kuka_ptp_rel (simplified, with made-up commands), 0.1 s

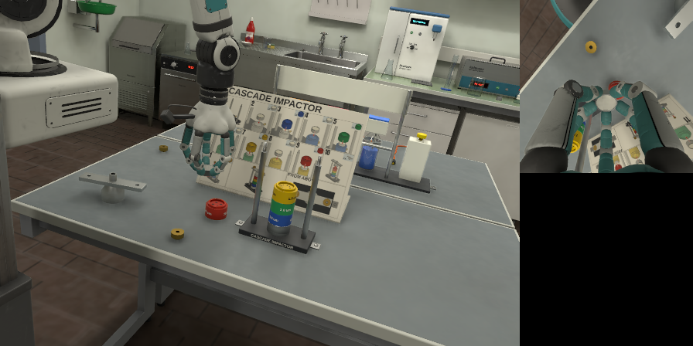R joints 22 28 133 1 19 -26, 406 -137 151, 1 0 -100, 100 4 1, 30, tips 0 -23 146, 21 -7 146, 13 18 146, -14 18 146, -22 -7 146. Torso joints 812. Base. Camera -356 -601 522, 85 37 -38, 45 -88 14

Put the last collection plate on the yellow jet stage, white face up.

PTP_REL {A1 4.01, A2 -0.40, A3 -0.54, A4 -0.22, A5 0.78, A6 -4.83}
GRIP(14.6)
